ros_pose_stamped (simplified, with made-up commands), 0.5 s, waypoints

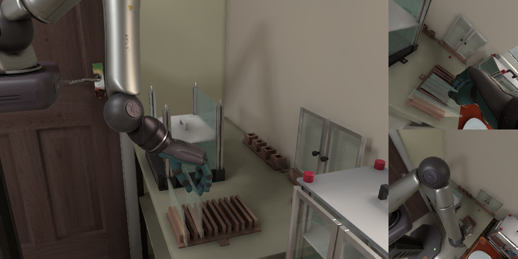R 431 -305 120, 11 -1 -99, 99 0 11, 0, tips 15 42 124, 21 56 125, 3 56 126, -13 57 122, -28 69 109. Base. Camera 245 -941 506, 27 90 -35, 96 -29 -1
pose: {position: {x: 0.4311, y: -0.3054, z: 0.1201}, orientation: {x: 0.707, y: 0.705, z: 0.039, w: 0.042}}
gripper: {position: 0.0000}
thumb: {thumb_x: 0.0149, thumb_y: 0.0416, thumb_z: 0.1239}
index: {index_x: 0.0207, index_y: 0.0563, index_z: 0.1255}
middle: {middle_x: 0.0029, middle_y: 0.0562, middle_z: 0.1263}
ring: {ring_x: -0.0127, ring_y: 0.0571, ring_z: 0.1222}
little: {little_x: -0.0275, little_y: 0.0694, little_z: 0.1094}
base: {forward: 0.0000, left: 0.0000, turn_left: 0.000}

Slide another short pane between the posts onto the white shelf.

pose: {position: {x: 0.4339, y: -0.2821, z: 0.2968}, orientation: {x: 0.627, y: 0.777, z: 0.038, w: 0.046}}
thumb: {thumb_x: 0.0152, thumb_y: 0.0510, thumb_z: 0.1207}
index: {index_x: 0.0204, index_y: 0.0507, index_z: 0.1235}
middle: {middle_x: 0.0032, middle_y: 0.0536, middle_z: 0.1254}
ring: {ring_x: -0.0127, ring_y: 0.0566, ring_z: 0.1220}
little: {little_x: -0.0274, little_y: 0.0696, little_z: 0.1094}
base: {forward: 0.0000, left: -0.0001, turn_left: 0.000}
